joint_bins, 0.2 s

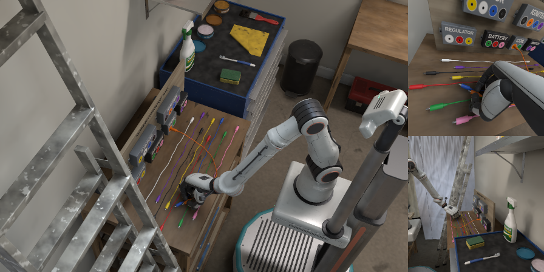R joints -37 17 132 -101 32 153, 536 250 -1, 18 29 -94, 84 -54 0, 0, tips 25 53 154, 26 79 156, 9 64 90, -14 61 81, -31 59 73. Torso joints 517. Base. Camera 177 1174 1737, 20 -58 -79, -92 -38 5

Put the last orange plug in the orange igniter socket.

129 118 132 141 128 114 0 128 128 128 128 128 128 128 128 128 128 128 128 128 128 128 128 128 128 128
